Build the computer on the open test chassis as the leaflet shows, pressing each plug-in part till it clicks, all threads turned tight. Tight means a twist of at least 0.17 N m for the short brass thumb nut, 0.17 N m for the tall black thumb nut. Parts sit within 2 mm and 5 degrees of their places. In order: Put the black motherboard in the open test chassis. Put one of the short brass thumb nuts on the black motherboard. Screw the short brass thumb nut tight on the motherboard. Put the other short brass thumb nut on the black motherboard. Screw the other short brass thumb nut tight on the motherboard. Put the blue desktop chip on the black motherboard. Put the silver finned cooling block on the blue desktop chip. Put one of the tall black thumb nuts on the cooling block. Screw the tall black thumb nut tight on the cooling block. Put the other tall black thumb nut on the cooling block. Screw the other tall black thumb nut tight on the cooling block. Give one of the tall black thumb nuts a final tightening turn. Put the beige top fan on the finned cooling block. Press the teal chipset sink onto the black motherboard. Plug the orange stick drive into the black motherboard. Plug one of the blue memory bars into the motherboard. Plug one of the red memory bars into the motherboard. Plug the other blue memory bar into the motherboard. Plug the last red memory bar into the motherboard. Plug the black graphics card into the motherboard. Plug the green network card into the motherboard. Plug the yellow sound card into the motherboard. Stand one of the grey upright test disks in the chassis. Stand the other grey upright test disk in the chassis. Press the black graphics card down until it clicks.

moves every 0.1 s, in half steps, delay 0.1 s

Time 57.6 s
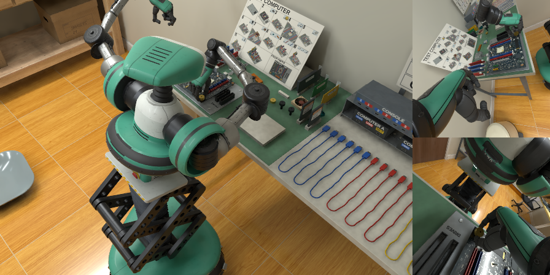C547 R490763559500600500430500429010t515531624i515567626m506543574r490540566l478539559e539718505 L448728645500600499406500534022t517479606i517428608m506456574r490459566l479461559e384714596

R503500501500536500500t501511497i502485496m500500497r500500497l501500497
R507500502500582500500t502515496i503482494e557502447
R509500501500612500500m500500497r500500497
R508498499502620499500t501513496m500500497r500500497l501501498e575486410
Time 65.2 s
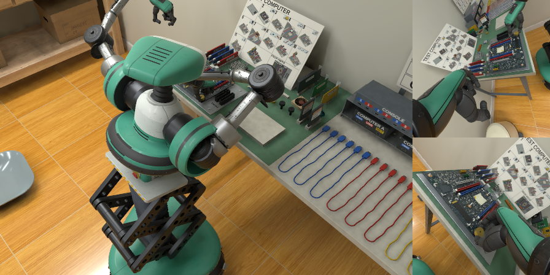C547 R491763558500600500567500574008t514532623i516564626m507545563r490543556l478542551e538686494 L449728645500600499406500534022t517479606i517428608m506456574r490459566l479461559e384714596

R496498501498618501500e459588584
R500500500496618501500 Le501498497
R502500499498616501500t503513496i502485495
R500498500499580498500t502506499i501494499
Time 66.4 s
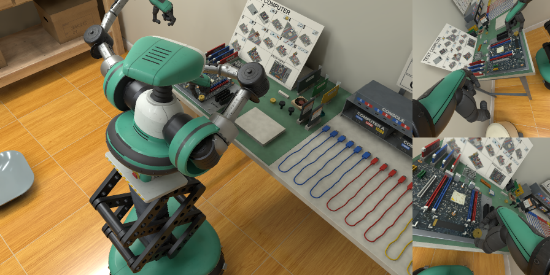C547 R490760559501600499575500566018t514524624i515571626m507544567r490542559l479540554e541694496 L448728645500600499406500534022t517479606i517428608m506456574r490459566l479461559e384714596

R506500498502378499500m499500506r500498505l500499502e583524409
R506500498500380500500m500500505r500498504l500500502
R506500498498382501500e559530418
R504500499501390502500m500500502r500500502e542528435
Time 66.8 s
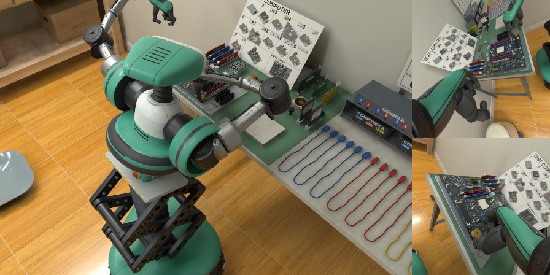C547 R491760558502600499499501600020t515523624i515572626m507543573r490540564l478539557e556699479 L449728645500600499406500534022t517479606i517428608m506456574r490459566l479461559e384714596

R505498502501402502500l501500502
R503500503499410503500r500500501
R503502503499410503500e510554505
R503502503499408503500l500500501
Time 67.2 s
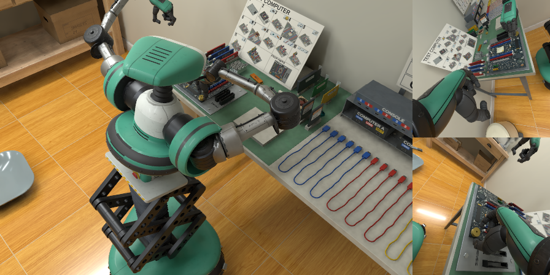C547 R491760558501600499443501582020t515523624i515572626m506543574r490540566l479539558e560707475 L448728645500600499406500534022t517479606i517428608m506456574r490459566l479461559e384714595

R503500503499400503500
R501500502498390501500e473556566
R500500504498382501500
R497500503498378501500e441524593
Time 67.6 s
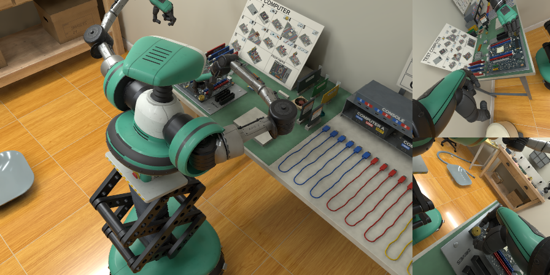C547 R492760559501600500401501513020t515523624i515572626m506543574r490540566l479539559e555718486 L449728645500600499406500534022t517479606i517428608m506456574r490459566l479461559e384714595

R496504501498380501500
R493510498498386501500e427496583
R490516497497408499500t500504501i500494500e436480563
R495516498499440498500e457482540
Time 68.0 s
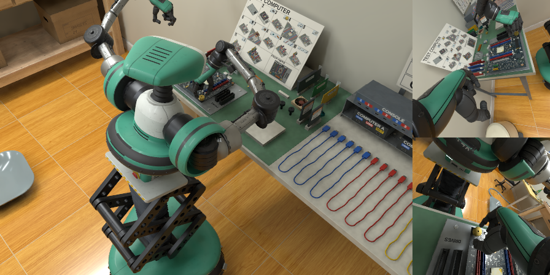C547 R491761559499600500417499445020t515523624i515571626m506543574r490540566l479539559e542719502 L449728645500600499406500534022t517479606i517428608m506456574r490459566l479461559e384714596

R499514498499468498500t500504500i500493499e475494520
Rt500506500i500493500
Rt500506500i500499500
hold
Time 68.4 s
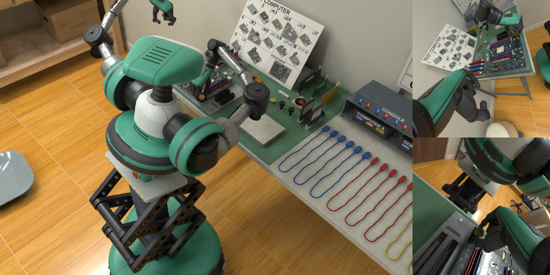C547 R490763559500600499430499429011t515529625i515565626m506543574r490540566l479539559e539718505 L449728645500600499406500534022t517479606i517428608m506456574r490459566l479461559e384714595

Rt500501499i501496499
R503500501499520498500t500507498i501488498m500500499r500500499
R505500502501564497500t501513496i502482495m500500497r500500497l500500497
R507498502502602499500t501517495i503479493l501500497e572500430
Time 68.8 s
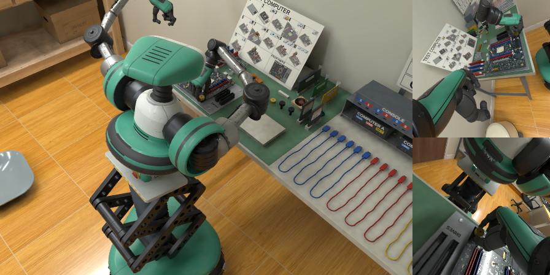C547 R490763559501600499418501443007t515532624i515565626m506543573r490540565l479539558e542718502 L448728645500600499406500534022t517479606i517428608m506456574r490459566l479461559e384714595

R509498501503618501500t502515495m500500497r500500497
R507498502501620502500m500500497r500500497l501501498e570478407
R506498500501620502500m500500497l500500498
R504498499503614501500m500500497r500500497l500500498e540444419
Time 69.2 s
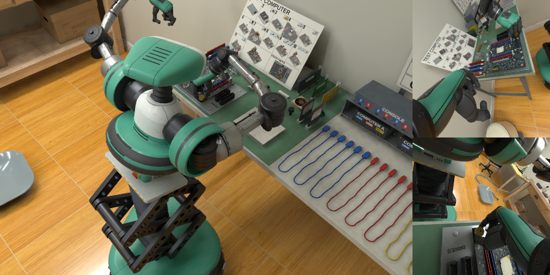C547 R491763559501600499401501512006t516533624i515565626m506544570r490540561l479540555e556715485 L448728645500600499406500534022t517479606i517428608m506456574r490459566l479461559e384714596

R504496499503604501500t500513496m500500497r500500497l500500498
R502496499503596501500e498400454
R500496500503588501500t500514495m500500497r500501498l500501498
R499496498503582501500
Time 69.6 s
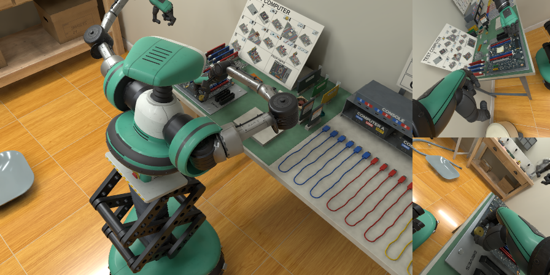C547 R491763559501600499439501579007t516532624i515564626m506544566r490540558l479540553e557697475 L448728645500600499406500534022t517479606i517428608m506456574r490459566l479461559e384714596

R499498498503578501500t500515495m500500497
R499498498500582500500m500501498r499501499l500501499e475462514
R499498498500588500500e489508532
R497498499501596502500
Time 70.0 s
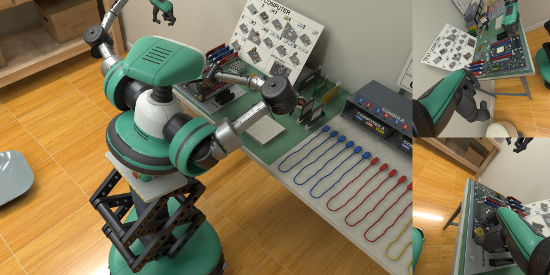C547 R491764558500600499484501599008t515532624i515563626m507544563r490541557l478541552e552689478 L448728645500600499406500534022t517479606i517428608m506456574r490459566l479461559e384714595

R497496499502606499500t502516495r500501499
R496496500500614500500
R494498500500618500500e416478583
R494498502500618500500e425512586
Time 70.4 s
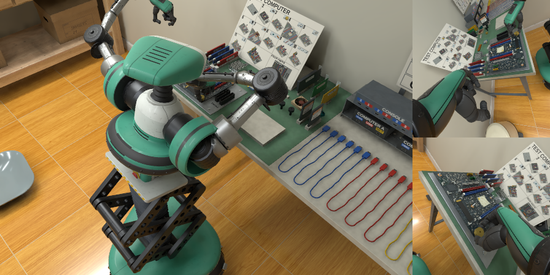C547 R491764559499600500565500576008t514531624i515563626m507545563r490542556l478542551e540686492 L449728645500600499406500534022t517479606i517428608m506456574r490459566l479461559e384714595

R496498501497618499500e450568587
R498500501498618501500
R500500500498620501500
R500498500498604501500t503511497i502488496r500501500
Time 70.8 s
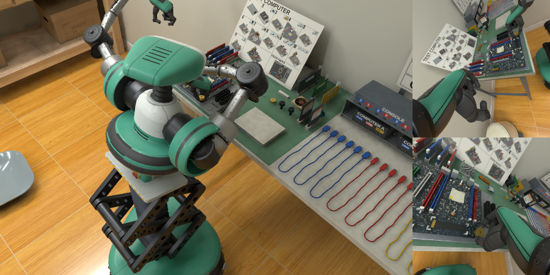C547 R491763559500600501599500513008t513531624i515563626m507545563r490542556l478542551e530697507 L449728645500600499406500534022t517479606i517428608m506456574r490459566l479461559e384714595

R500498500498560501500t501503499i500498499r500501500
R500496500498512501500t500499500i500501500r500499500
R501488497498470501500i500501500r500499500
R499480498500436500500t501499500i500502500
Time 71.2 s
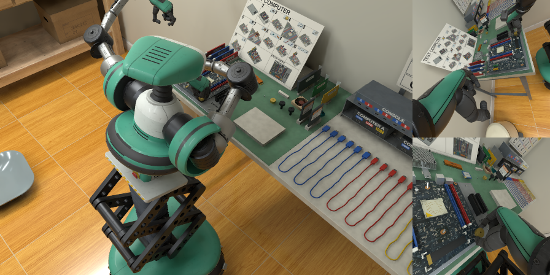C547 R491762559501600500599499485011t513529624i515565626m507545563r490541556l478542551e528699509 L448728645500600499406500534022t517479606i517428608m506456574r490459566l479461559e384714595

R497480497500408500500t501498500i500503500
R495486498500388500500t501494500i500506500m500500502r500499502l500499501e557472447
R499494496500380500500m500500504l500499504e571482433
R501498497500378500500t501496500m500500506r500499506l500499503
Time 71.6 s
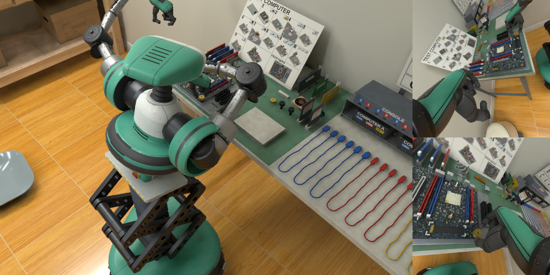C547 R490760559500600500583500556018t514524624i515570626m507545565r490541558l478541553e539694499 L448728645500600499406500534022t517479606i517428608m506456574r490459566l479461559e384714596

R503498497500378500500m500500506l501499505e585514414
R505498496502378499500m500500506l500500503
R506500498502382499500m500499504r500500502l500500503
R506500498500386500500m500499503r500500502l500500502e551530425
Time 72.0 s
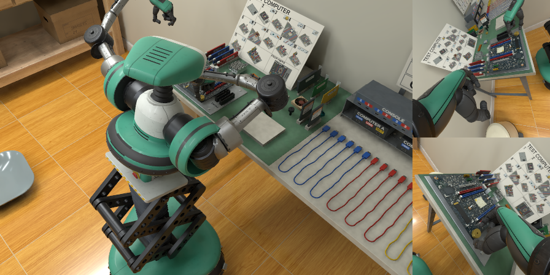C547 R490760558501600499512500599020t514523624i515571626m507544572r490540563l478540557e555699481 L448728645500600499406500534022t517479606i517428608m506456574r490459566l479461559e384714596

R504500500499396503500r500500502
R503498503501404502500r500500502
R503502503499408503500m500500501r500500502l501499501
R503500503499408503500e506548511
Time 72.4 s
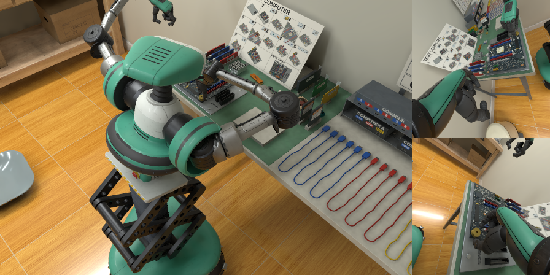C547 R491760558502600500444501583020t514523624i515571626m507543574r490540565l478540559e560707475 L448728645500600499406500534022t517479606i517428608m506456574r490459566l479461559e384714595

R503500503499408503500
R501500504498398501500
R501502504498386501500e467554572
R499502503498378501500
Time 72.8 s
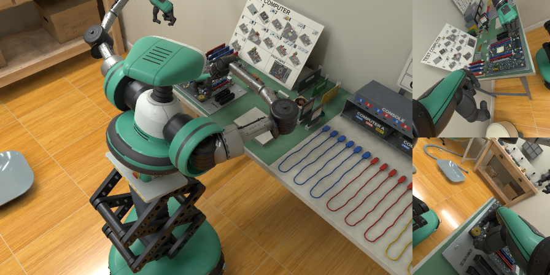C547 R492760559501600500406501535020t514523624i515571626m507543574r490540566l479539559e557717484 L449728645500600499406500534022t517479606i517428608m506456574r490459566l479461559e384714596

R497500503498378501500e436520592
R494506500498384501500
R491512499497392499500t501502500i500496499e426486577
R492516497497420499500t501505500i500493499e443478553
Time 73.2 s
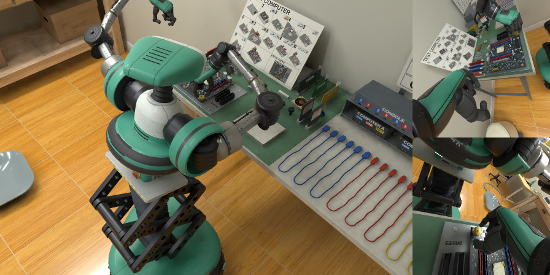C547 R491761559500600500416500446019t515523624i515571626m507543574r490540566l479539559e544720501 L449728645500600499406500534022t517479606i517428608m506456574r490459566l479461559e384714596

R497514497499452498500i500494500e464484530
R501512497499478498500t500504500i500496500
Rt500504500
Rt500504500i500501500
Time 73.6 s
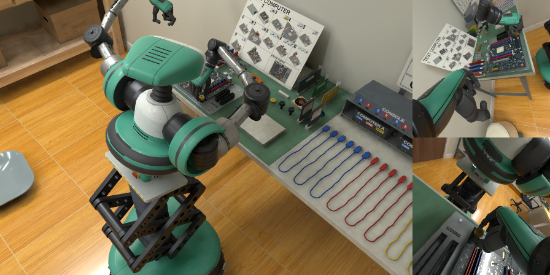C547 R490763559500600499430500429012t515528624i515566626m507543574r490540566l479539559e539718505 L448728645500600499406500534022t517479606i517428608m506456574r490459566l479461559e384714595

Rt500504500
R500500500500502500500t500501500
R503500501500538500500t500504498i501493498m500500499r500500499
R505500502500582500500t501511496i502486496m500500497r500500497l500500498e557502448
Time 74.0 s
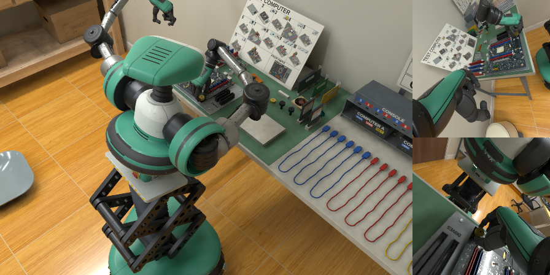C547 R491763559501600499424500435009t515531624i515566625m507543574r490540566l479539559e541719503 L448728645500600499406500534022t517479606i517428608m506456574r490459566l479461559e384714595

R506498500502610499500t501516495i502482495
R506498500502618499500t501514496i502482495m500500497r500500497l501500497e574486412
R504496500503620501500m500500497r500500497
R504496499503620501500t502511496m500500497r500500497l501501497e550454411
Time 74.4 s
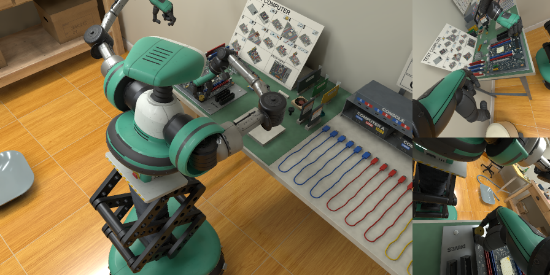C547 R491763559502600499400502509006t516534623i515566626m507544570r490540562l479539556e555716487 L448728645500600499406500534022t517479606i517428608m506456574r490459566l479461559e384714596

R502498499503610503500t501511496m500500497r500500497
R500496500503600503500m500500497r500500497l500500498e511418445
R500496500503592501500t500512496i503482494m500500497l500500498e490396463
R500496500503584501500t500514496m500500497r500501498l500500498
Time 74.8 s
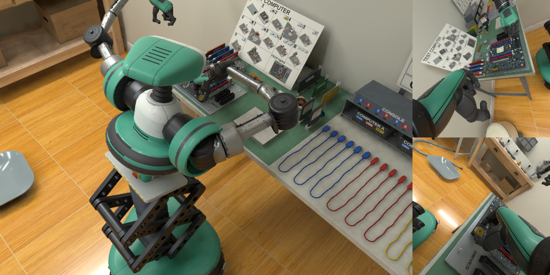C547 R491764559501600499432501573007t516533624i516565625m507544566r491540559l479540554e558700476 L448728645500600499406500534022t517479606i517428608m506456574r490459566l479461559e384714595

R499496498503578501500e460400491
R499498498501578502500m500501498r499501498l500501499e465434505
R499498498500584500500e484488521
R498496501500592500500e490518540
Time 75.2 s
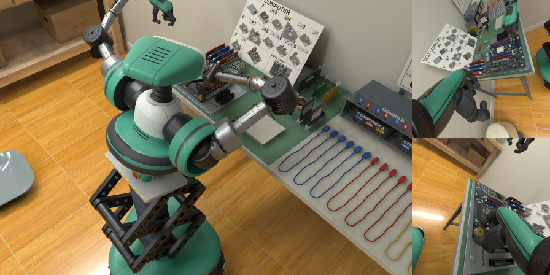C547 R491764558500600499490501600007t515532624i516564625m507545564r490541557l479541552e552688476 L448728645500600499406500534022t517479606i517428608m506456574r490459566l479461559e384714596

R498496501503602501500m500501499r500502499l500501499
R496498500503610501500
R494498500500616500500e422474583
R494498502498618501500
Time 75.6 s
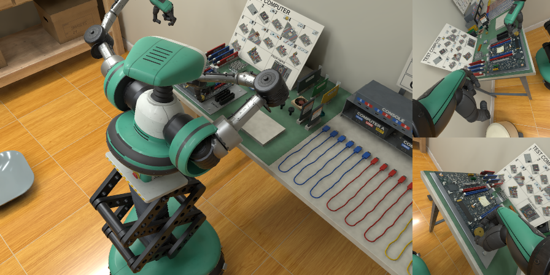C547 R490764558500600500563500577008t513532624i516564625m507545563r490542556l478542551e543687490 L449728645500600499406500534022t517479606i517428608m506456574r490459566l479461559e384714596

R496498501500618500500t504515495i501485495e432534587
R496500501500618500500e454576583
R501500502498620501500
R503500501496618501500t505514495
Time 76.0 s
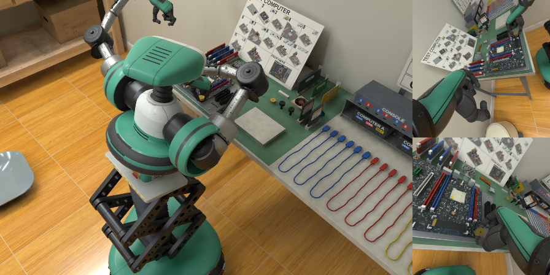C547 R490763559500600501599500515008t514532624i515564625m507545563r490542556l478542551e532697506 L449728645500600499406500534022t517479606i517428608m506456574r490459566l479461559e384714596

R502498499498588501500t502507498i501493498
Rt500501500i500501500
R502492499498492501500t499500500i500501500
R502484499498456501500t500499500i500502500
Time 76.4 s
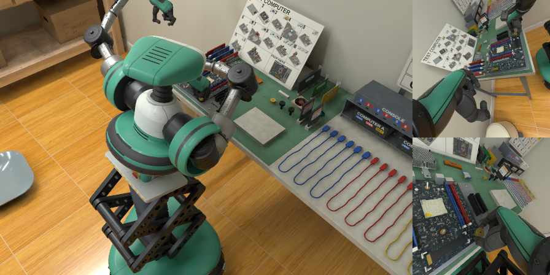C547 R491763559501600500598499481011t513530624i515565625m507545563r490542556l478542551e527700509 L448728645500600499406500534022t517479606i517428608m506456574r490459566l479461559e384714596

R497482499500424500500t500499500i500502500
R495484498500400500500t500498499i500504500e548470456
R496490495500384500500t501494500i500504500m500499505r500498503l501498502e567474439
R500494496500378500500m500499506r500498506l500498505e578490428
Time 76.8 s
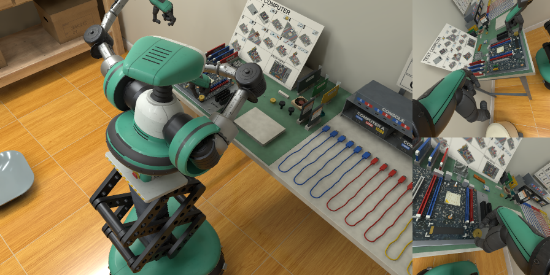C547 R490760559500600500590500544015t513527624i515569625m507545564r490542557l478541551e537695501 L448728645500600499406500534022t517479606i517428608m506456574r490459566l479461559e384714596

R503498497500378500500i500502500m499500506r500498506l500499504
R504498499500378500500m499500506r500500503l500499503e583516409
R503500497500380500500t501499500m500499504r500500502l500500502
R505500496500382500500m500499504r500500502e563536417
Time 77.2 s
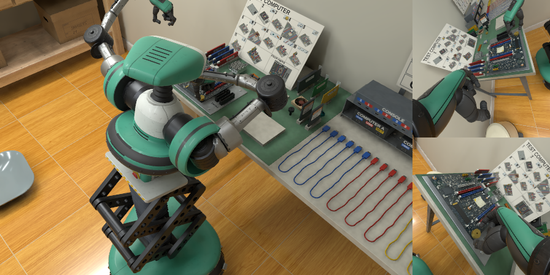C547 R490760558501600499524501597020t514523624i515571625m506544572r490540562l478539556e552698484 L449728645500600499406500534022t517479606i517428608m506456574r490459566l479461559e384714596

R504502499501388502500m500500502l501500502e547532431
R505500502501396502500m500500502r500500502l501500502
R503498503501404502500r500500502
R503500503499406503500l500500502e511550500
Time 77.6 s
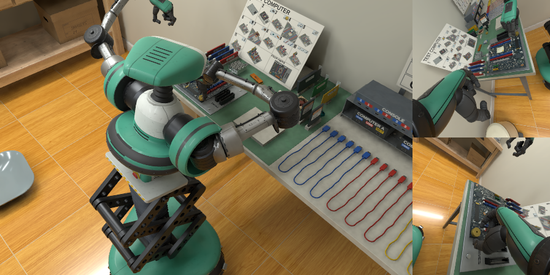C547 R491760558502600500451501587020t515523624i515571625m506543574r490540565l479539558e559705475 L449728645500600499406500534022t517479606i517428608m506456574r490459566l479461559e384714596

R503502503497408503500
R503500503499402503500e491556538
R501502502499392503500
R500500504498382501500
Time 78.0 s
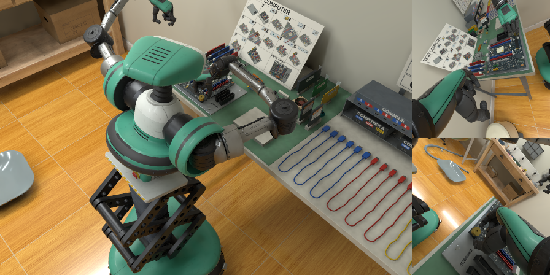C547 R492760559501600500403501525020t515523624i515571625m506543574r490540566l479539560e558716482 L449728645500600499406500534022t517479606i517428608m506456574r490459566l479461559e384714595

R497500503498378501500e443528592
R496502501498380501500
R493510498498386501500e427498583
R490514497497404499500t500504500i500497500e433480566
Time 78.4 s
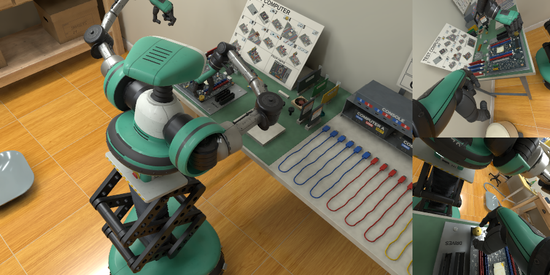C547 R491761559499600500411499454020t515523624i515571625m506543574r490540566l479539560e545721499 L449728645500600499406500534022t517479606i517428608m506456574r490459566l479461559e384714596

R495516498499436498500i500496500e455480540
R499514498499466498500t500504500i500496500
R502508499t500504500i500496500
R500502500t500504500i500496500
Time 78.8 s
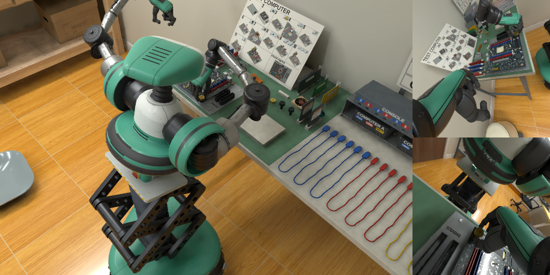C547 R490763559500600499430499429013t515527624i515567625m506543574r490540566l479539560e539718505 L449728645500600499406500534022t517479606i517428608m506456574r490459566l479461559e384714596

Ri500496500
Rt500504500i500501500
R500500500500502500500
R504500500500536500500t500502499i500496499
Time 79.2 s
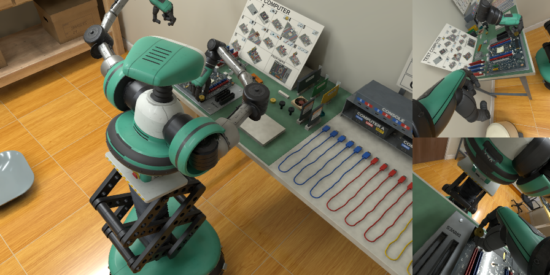C547 R490763559500600499429500429010t515531624i515567626m506544574r490540566l479539560e539718505 L448728645500600499406500534022t517479606i517428608m506456574r490459566l479461559e384714596

R507500502502582499500t500507498i501489498m500500498r500500498l500500498e559500446
R506498500502610499500t501513495i502483495m500500497r500500497
R506496500500618500500t502514495i503481494m500500497l501500497e573486410
R504498500501620502500i503480494m500500497r500500497
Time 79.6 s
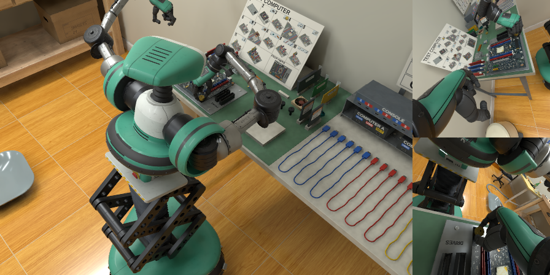C547 R491764559501600499401501488006t515534623i515566626m507544572r490540563l479539558e552718492 L448728645500600499406500534022t517479606i517428608m506456574r490459566l479461559e384714596

R504496499503620501500i503481494m500500497r500500497l501501497e552454410
R504496499503612501500t500512497m500500497
R502496499503600501500m500500497r500500497l500500498e513420444
R500496500503592501500t500512496m500500497l500500498e493398460
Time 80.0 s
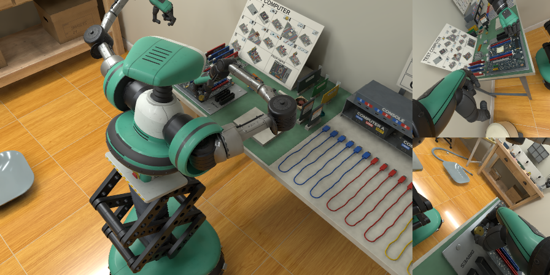C547 R491764559501600499427501568007t516533624i516565625m507544568r490540560l479540554e558706477 L448728645500600499406500534022t517479606i517428608m506456574r490459566l479461559e384714596

R499496498503586501500m500500497r500501497l500500498
R497496499503580501500
R497496499503580501500t501514495m500500497l500501498e468438506
R497498499500588500500e484490525
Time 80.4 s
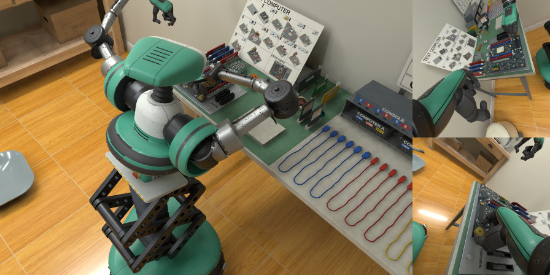C547 R491764558500600499469501595007t515532624i516564625m507544565r491541557l479540552e553689475 L448728645500600499406500534022t517479606i517428608m506456574r490459566l479461559e384714596

R497496499501596502500m500501498r499501499e484510542
R498498501503606501500
R496496501502614499500
R494496500500618500500r500501499l500501499e423480585
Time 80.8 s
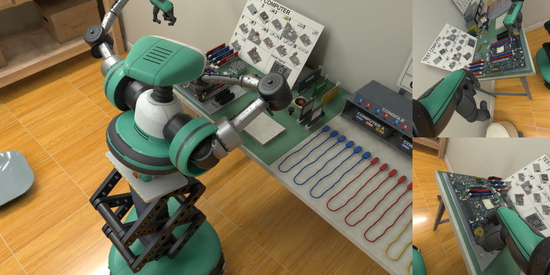C547 R491764558500600500550500587008t515532624i516564625m507545563r490542557l478541551e546688486 L449728645500600499406500534022t517479606i517428608m506456574r490459566l479461559e384714596

R494498502500618500500
R496498501498618501500e438542585
R496498501498618501500e447564580
R498500501498618501500t506516495i502485495r500501500
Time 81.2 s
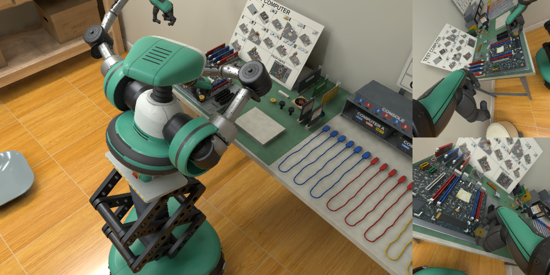C547 R490764559500600501598500522008t513531623i516563625m507545563r490542556l478542551e534694503 L449728645500600499406500534022t517479606i517428608m506456574r490459566l479461559e384714596

R500498500497616499500t505514496i501487496
R502498499497580499500t502506499i500495499
R502498499498532501500t499500500i500501500r500499500
R502490499498484501500t499499500
